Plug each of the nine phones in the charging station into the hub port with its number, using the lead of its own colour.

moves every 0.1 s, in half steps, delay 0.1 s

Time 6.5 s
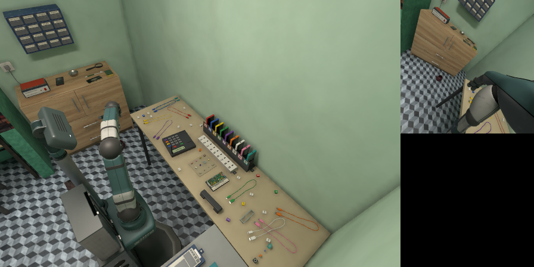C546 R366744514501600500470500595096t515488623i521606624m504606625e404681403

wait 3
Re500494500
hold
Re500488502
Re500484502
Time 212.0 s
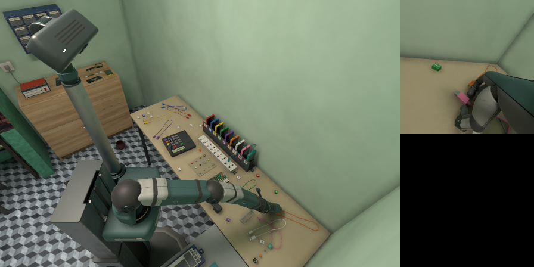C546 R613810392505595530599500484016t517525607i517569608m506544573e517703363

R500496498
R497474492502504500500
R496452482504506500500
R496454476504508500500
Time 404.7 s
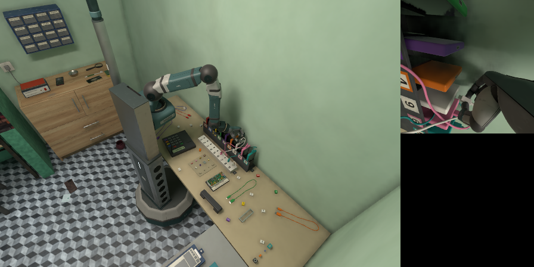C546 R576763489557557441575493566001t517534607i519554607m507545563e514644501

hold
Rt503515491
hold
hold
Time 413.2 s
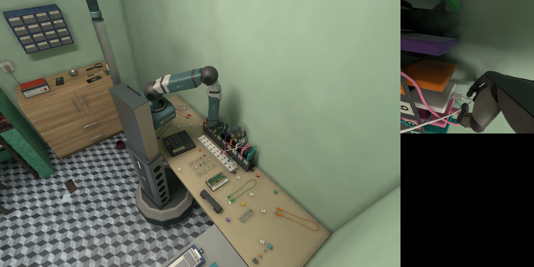C546 R576760488560555442576482562008t517530606i518564608m507543572e514646500

hold
R502502498t500504500i500495500
hold
R502502500t500504500i500495500
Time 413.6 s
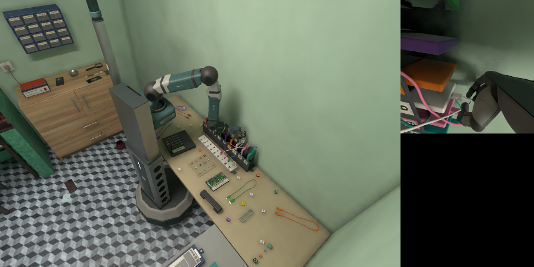C546 R576760488560555442576482562005t517532606i518561608m507543574e514646500

Ri500495500
Rt500502500i500495500
Rt500497500i500495500
R498504500i501495500
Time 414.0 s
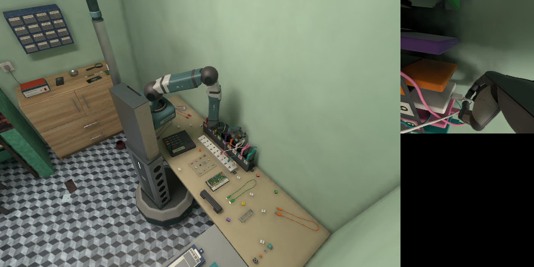C546 R576761488560555442576482562000t517536606i519555608m507543574e514646500

R498508500i501495499
R498510500i501495498
R498510498500500498500i501495498
R498510500495498494500t501506498i501495497m500500499
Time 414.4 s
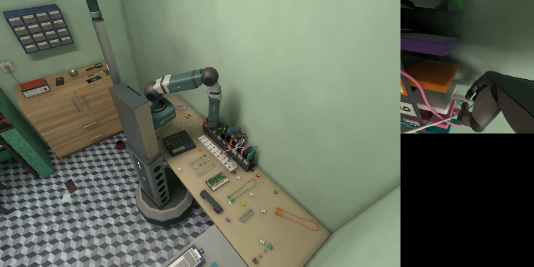C546 R576762488561554442576481562000t517532606i519551607m507543574e515648500

R498510502491496493500t502515493i503488492m500500497
R496512502498498500500t503522487i504482486
R494512501507502507500t504522486i505481485m500500497
R496512496513506511500t504521487i505481485m500500497
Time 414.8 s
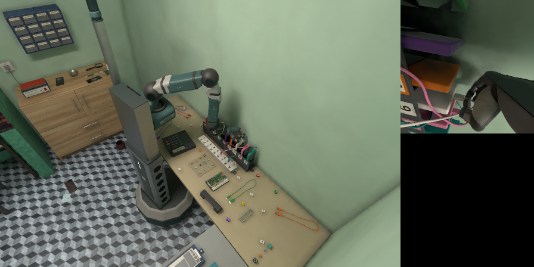C546 R576762489562552442575481563000t517539604i520548605m507544571e516649500

R495512494513506513500i505480484m500500497
R497514494505502506500m500500497
R500516496494498499500m500500497
R498516500492496497500m500500497
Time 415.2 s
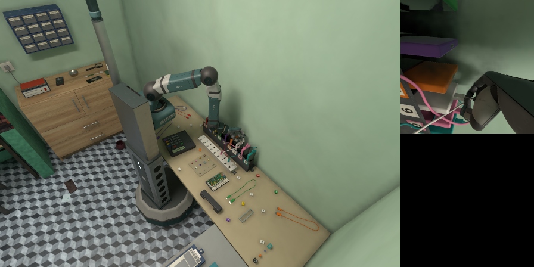C546 R576762488559558443578480560000t517541603i520549606m507544567e515647499

R496518502494498497500m500500497
R496518500496498498500m500500497
Rm500501498
Rm500501498
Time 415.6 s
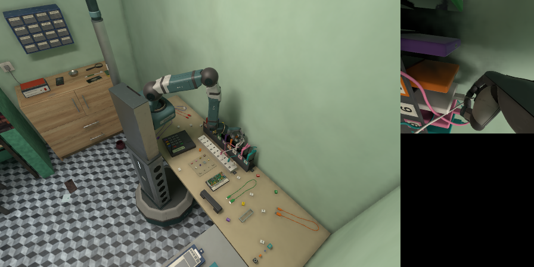C546 R576762488561555442576480561000t517541603i520549606m507544564e515648499

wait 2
R498514500t503513492i503487490m500500502
R498512500t501500501i500502499m500499504
R500508500t500491504i498514502m499499510
R500506500t501488505i498515503m499499506
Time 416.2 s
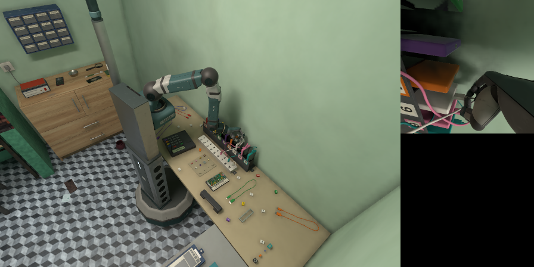C546 R576762488560555442577481561000t517541603i520551605m507544566e515648500

R502502500t501488504i498514502
R502498500t500495500i499508501m500500503
R500496498t500500499i500501500m500500504
R500496498i500498500m500501505
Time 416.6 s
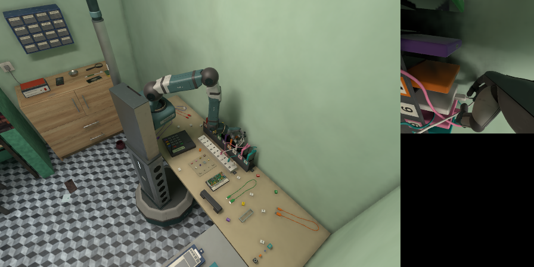C546 R576762488560555442576481562010t518529607i517566608m506543573e515648500

R498496502
R496494504m500500501
R493490507500498500500m500500499
R489488509
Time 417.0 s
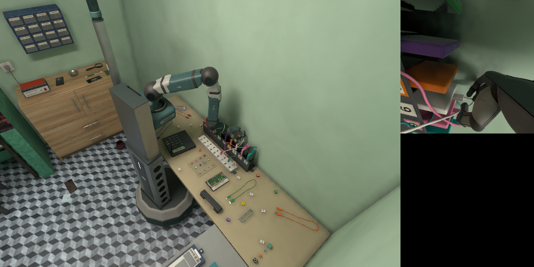C546 R575761489560555442576481562009t518530607i518564608m506544575e515647500

R489490507
R490494505
hold
hold
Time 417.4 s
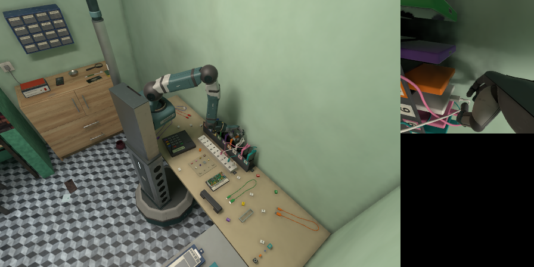C546 R573759490561555443576481563008t518531607i518564608m506544574e514644501

R500500500
hold
R498496502
R493472507500498500500
R485446512
R469428507
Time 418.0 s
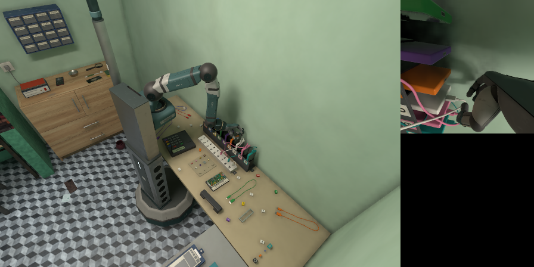C546 R572755491561555443575481563008t518531607i518564608m506544574e513642501

R451422497
R440432486500504500500
R437444478500506500500
R449460477500506500500
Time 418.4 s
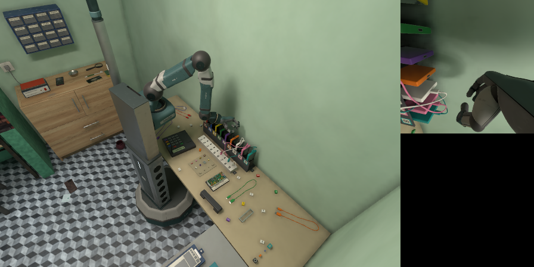C546 R561740491561555443576481562008t518531607i518564608m506544574e504626502

R464472482
R481486490498502500500
hold
hold
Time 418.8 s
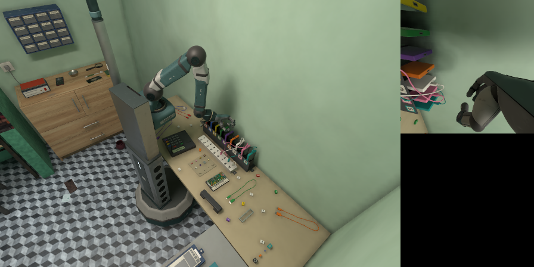C546 R554734488559555441578481560008t518531607i518564608m506544574e498619500

hold
hold
B498500505
B495500515
B491500526
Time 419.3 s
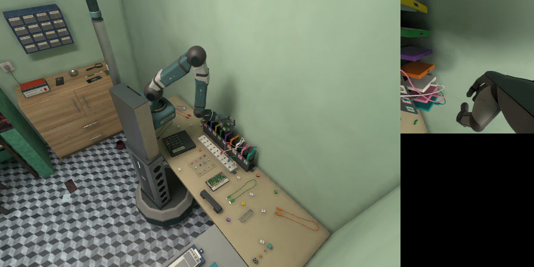C546 R554735489560555441577482561008t518531607i518564608m506544574e498619500

R498498500 B487500536
B484499544
B481499553
R500500502 B478499560
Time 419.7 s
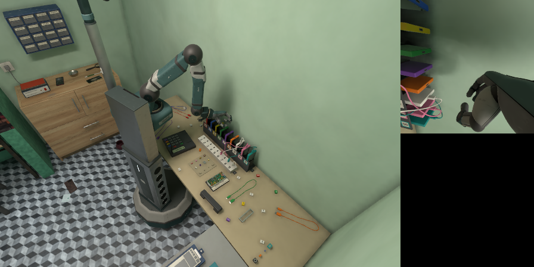C546 R550734500566555449569482570008t518531607i518564608m506544574e493619504

B476499565
B475498571
B474498576
B473498577
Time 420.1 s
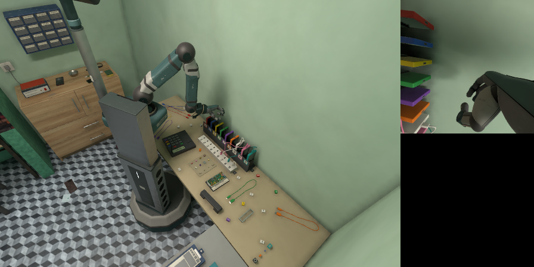C546 R540734518576555464553481583008t518531607i518564608m506544574e484619509

B472498577
B472498577
B473498575
B475498572
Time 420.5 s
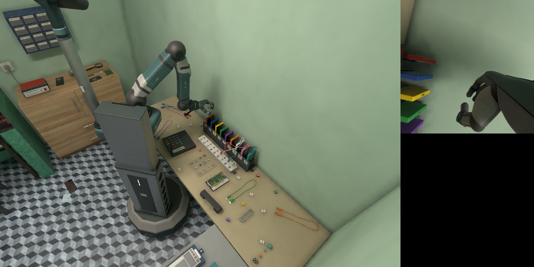C546 R524734534582555483532481593008t518531607i518564608m506544574e472619513

B477498567
B479498561
B481499553
B484499544
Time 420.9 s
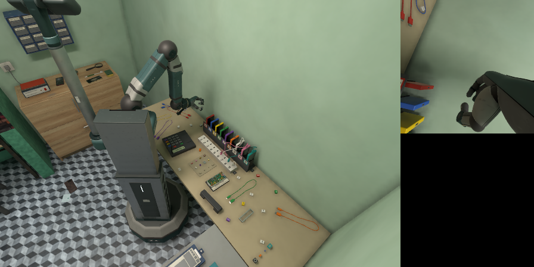C546 R509734546584555500513481597008t518531607i518564608m506544574e461619514

B488499536
B492499527
R500500500 B495499516
R502500500
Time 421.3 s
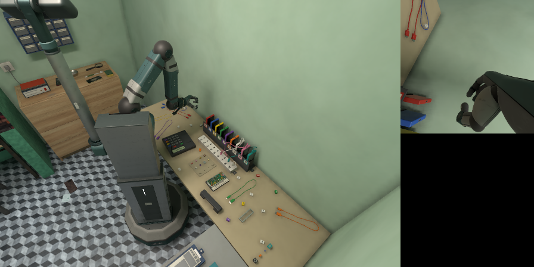C546 R500734550583555508503481598008t518531607i518564608m506544574e455619514

B497499495
B492499483
B487500470
R501500494 B483500458
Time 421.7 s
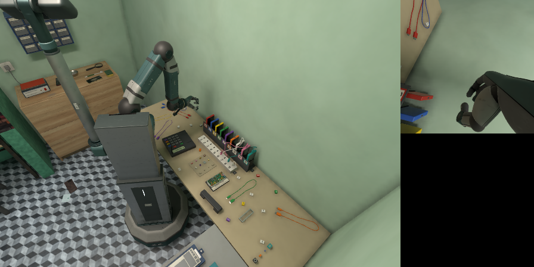C546 R503735545584555505506482598008t518531607i518564608m506544574e456619511

B478500448
R500500500 B474501439
R500498498502500500500 B472502429
R502498498 B469502422
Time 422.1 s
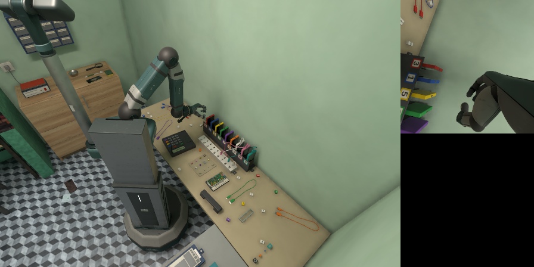C546 R516735520583555493521481596008t518531607i518564608m506544574e464619496

B467502419
R500500498500500500500 B466503416
B465503414
B465503417
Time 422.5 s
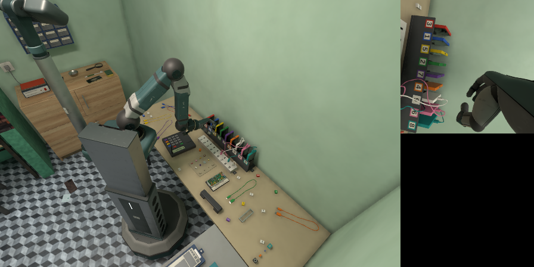C546 R529735479579555474543481588008t518531607i518564608m506544574e472620469

B465503420
B467503423
B470503429
B473503437
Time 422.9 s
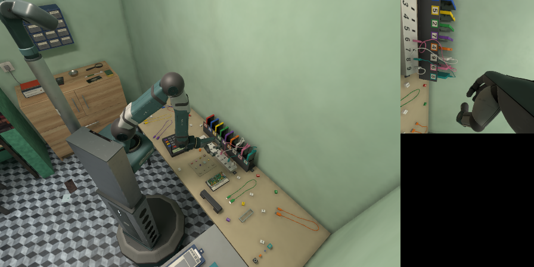C546 R531735432570555454564481575008t518531607i518564608m506544574e473620433

R500500502 B477502447
B481502457
R500500502 B485502468
B489501479
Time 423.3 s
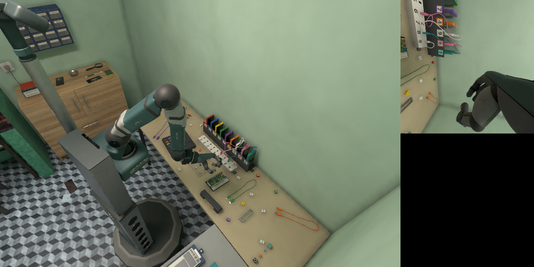C546 R528735407563555445573481565008t518531607i518564608m506544574e470620416

R500500502 B495501490
B502501496
R500500504 B512501495
B523501489
